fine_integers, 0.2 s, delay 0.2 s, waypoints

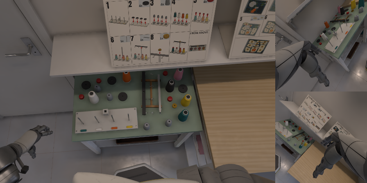R 118 -481 1369, 0 0 -100, 100 0 0, 104, tips 9 -10 133, 25 112 135, 7 113 135, -11 113 131. L 402 357 914, 0 0 -100, -82 57 0, 104, tips 9 10 133, 25 -112 135, 6 -113 135, -11 -113 131. Base. Camera 126 -28 1884, 40 -10 -91, -24 -97 0
11841,-48065,136929,-22183,-22195,-23,10370,876,-1000,13306,2490,11229,13490,653,11271,13533,-1138,11313,13133,40212,35728,91399,-14470,27846,-4,10370,876,1000,13306,2488,-11242,13486,649,-11266,13529,-1138,-11324,13130,0,0,0

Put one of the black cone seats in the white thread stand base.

11760,-47947,136977,-22183,-22211,-6,10370,876,-993,13308,2491,11222,13493,654,11266,13535,-1140,11305,13136,40151,35803,91401,-14464,27836,-14,10370,877,991,13309,2492,-11246,13485,649,-11257,13531,-1138,-11324,13129,-2087,82,-1514
